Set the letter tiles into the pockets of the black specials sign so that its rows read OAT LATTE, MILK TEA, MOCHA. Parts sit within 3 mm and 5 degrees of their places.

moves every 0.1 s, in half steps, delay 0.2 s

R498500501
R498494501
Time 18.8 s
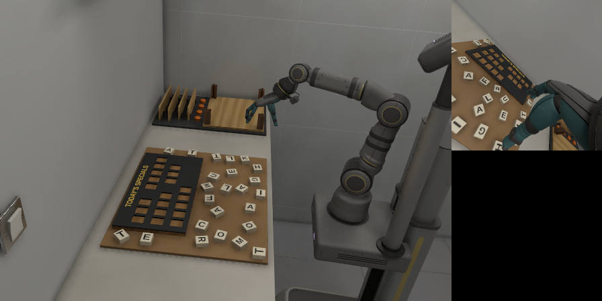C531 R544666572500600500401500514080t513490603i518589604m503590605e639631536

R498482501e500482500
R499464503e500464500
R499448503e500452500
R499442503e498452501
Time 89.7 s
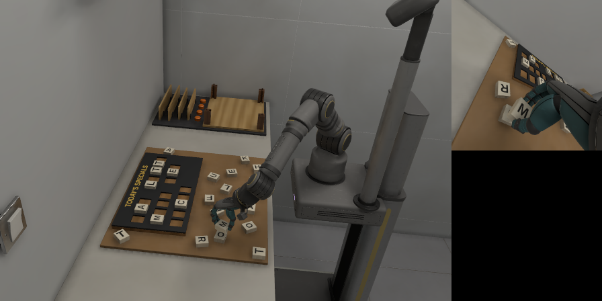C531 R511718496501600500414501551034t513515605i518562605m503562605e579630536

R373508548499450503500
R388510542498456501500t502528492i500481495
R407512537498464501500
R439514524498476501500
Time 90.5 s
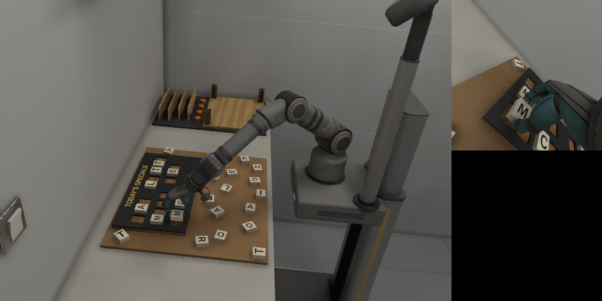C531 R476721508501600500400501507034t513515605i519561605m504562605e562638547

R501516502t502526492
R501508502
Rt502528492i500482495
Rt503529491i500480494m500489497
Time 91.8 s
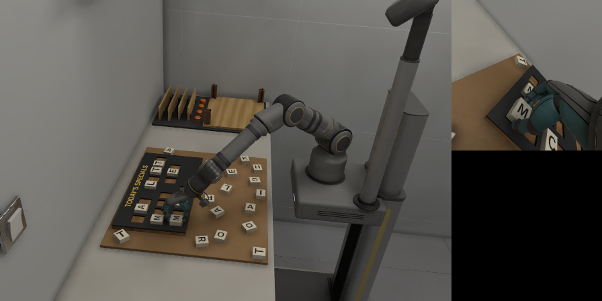C531 R476726508500600500400500507034t513515604i518561605m503562605e560641546

hold
Rt502527492i500482495m500490497
Rm500491497
Rt501526493i500483495
hold
R499500503t501520496i500487497m500493498
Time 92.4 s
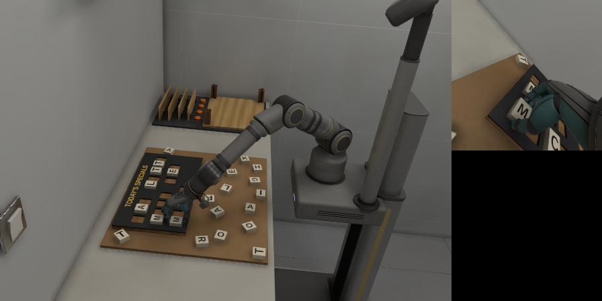C531 R476727508500600500400500507034t513515604i517561605m503561605e560642545

R499502503t500507499i500496499m500498499e495502504
Rt501500500i500501500m500501500e495504504
Rt500499500i500502500m500502500
Rt500499500i500502500m500502500
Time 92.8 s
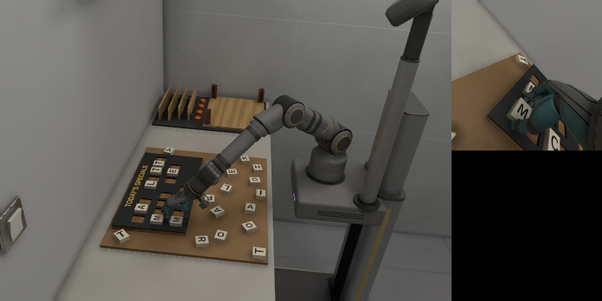C531 R476727508500600500400500507035t513514605i517561605m503561605e560642545

R501498502t500498500i500503500m500503500
R501492502t500495499i500506500m500506500
R501478502t500491499i500513500m500512500
R501464502t500489500i500514500m500513500
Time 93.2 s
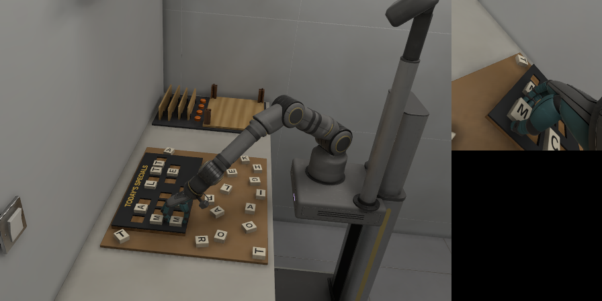C531 R476727508500600500400500507039t513512605i518563605m503564605e560642546

R508462499t500492500i500509500
R519468494500502500500t500496500m501504500
R543478483
R570486470
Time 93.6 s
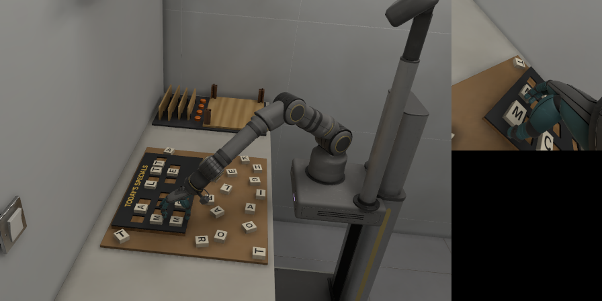C531 R476722508500600500400500507063t513501604i518577605m503577605e561639547

R598490459
R615488453
R624488449
R626492448
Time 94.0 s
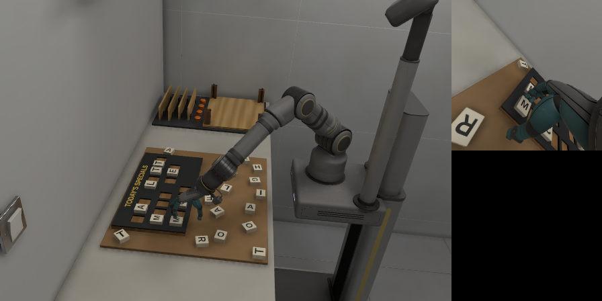C531 R488719503500600500400500508064t513501604i518578605m504578605e568633545

R626498448e551472488
R626504448502502499500
R624508449
R620514450
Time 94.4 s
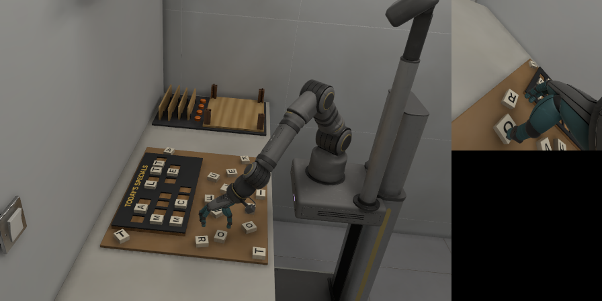C531 R509718494500600500400500508064t513501604i518578605m504578605e581626542

R607520455
R589524465
R558526477
R532526489
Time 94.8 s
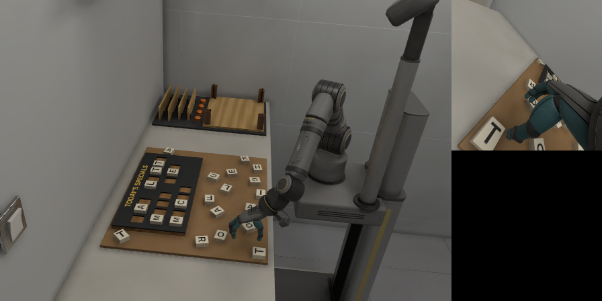C531 R534720483499600500400499509064t513501604i518578605m504578605e588624538

R511522496
R504516499
R498508501
R499502503
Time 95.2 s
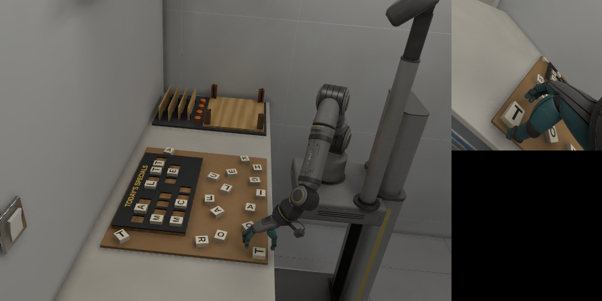C531 R543725480500600501400500509064t513501604i518578605m504578605e590625535

hold
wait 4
R496498501
hold
hold
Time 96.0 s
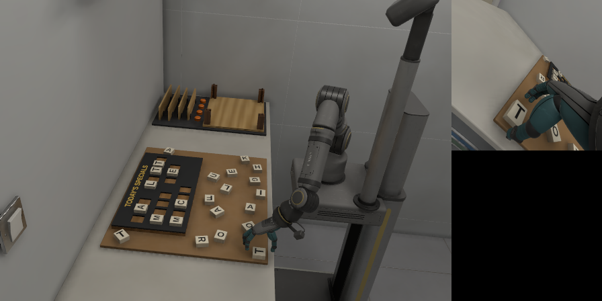C531 R543727480500600500400500509064t513501604i518578605m504578605e590626534

R499500503
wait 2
R501514502t500508500i500495500m500494500
R501526504t500513500i500489500m500489500
R501524504500502500500t500514500i500489500m500488500
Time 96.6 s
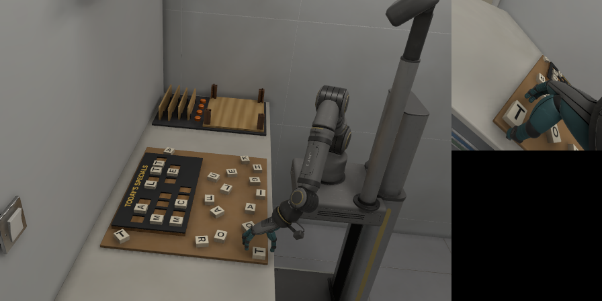C531 R542727480500600500400500509064t513501604i518578605m504578605e590626534

R499514503t500512500i500489500m500488500
Rt500500501i500498500m500498500
R499500503t500507499i500495499m500498499
R501492502t501518496i500490498m500496498
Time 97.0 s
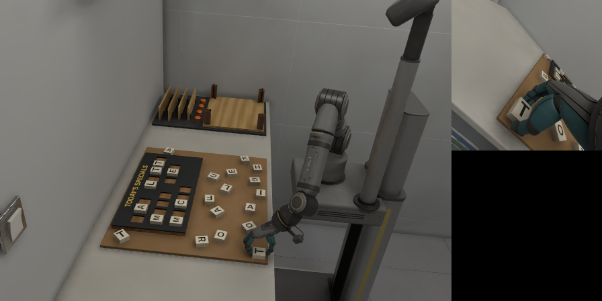C531 R543730480500600501400500510042t513513604i518567605m504567605e589628532

R501480502t502529492i500482496m500491498
R497466503t502527492m500491498
R491454510t503528491i499480495m500488497
R476452527
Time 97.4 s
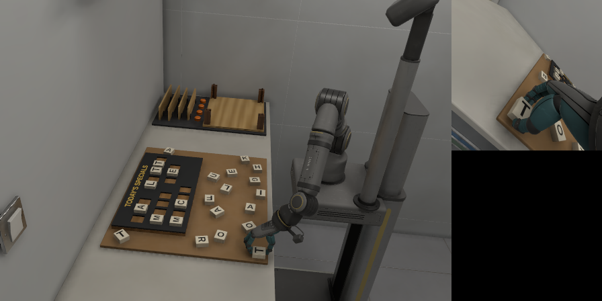C531 R543729480500600501400500510035t513517604i518564605m504565605e589627533

R458454547
R436464573
R416474593500498500500
R405484608
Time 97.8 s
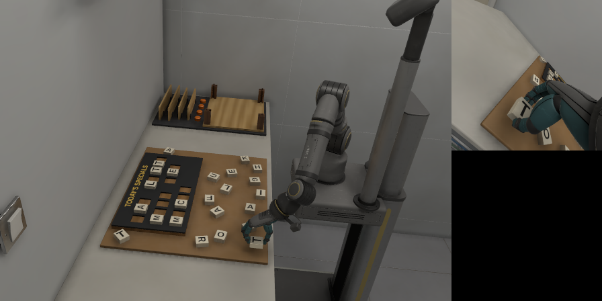C531 R540722483500600500400500510034t513517604i517563605m504564605e590623539

R400488613
R399488613
R399490613
R399492615
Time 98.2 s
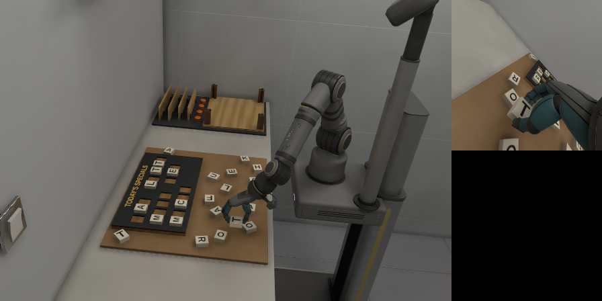C531 R522717503500600500400500509034t513517604i517563605m504564605e588619548

R399496615
R399500613498498501500
R399504613
R399508615
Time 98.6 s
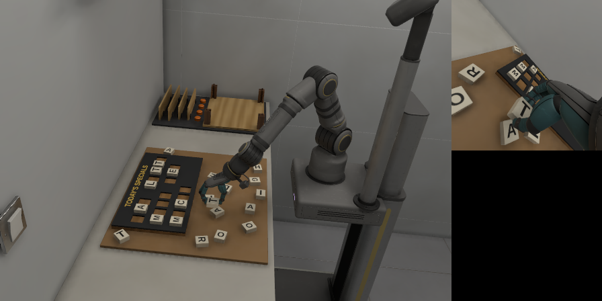C531 R503716523500600500400500509034t513517604i517563605m504564605e582619554

R399510615
R400510613
R403508609
R415506600501498502500
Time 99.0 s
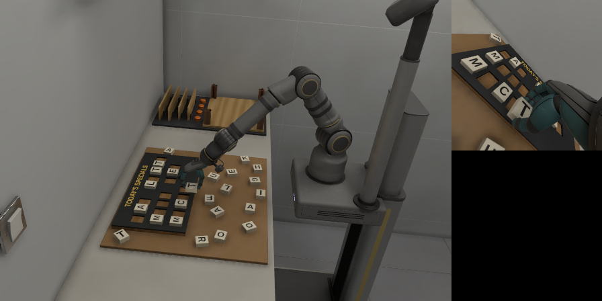C531 R484718544500600500400500508034t513517604i517563605m504564605e571624563

R430506584
R453510555
R473518530500500500500
R489522511
